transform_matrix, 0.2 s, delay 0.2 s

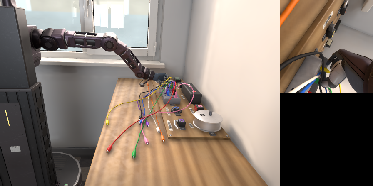R 78 -838 62, -65 -66 -37, 72 -70 -1, 14, tips 15 20 91, 14 57 92, 6 37 62, -8 34 54, -18 33 48. Base. Camera -982 -534 420, 93 -11 -36, -10 -99 3
matrix: 0.253 0.716 -0.651 0.078 0.266 -0.699 -0.664 -0.838 -0.930 -0.005 -0.367 0.062; gripper: 0.014; thumb: 0.015 0.020 0.091; index: 0.014 0.057 0.092; middle: 0.006 0.037 0.062; ring: -0.008 0.034 0.054; little: -0.018 0.033 0.048
base: 0.000 0.000 0.000

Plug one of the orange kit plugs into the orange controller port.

matrix: 0.497 0.629 -0.597 0.110 0.309 -0.772 -0.556 -0.799 -0.811 0.092 -0.578 0.076; gripper: 0.011; thumb: 0.014 0.022 0.091; index: 0.014 0.056 0.092; middle: 0.006 0.037 0.061; ring: -0.008 0.034 0.056; little: -0.017 0.033 0.050
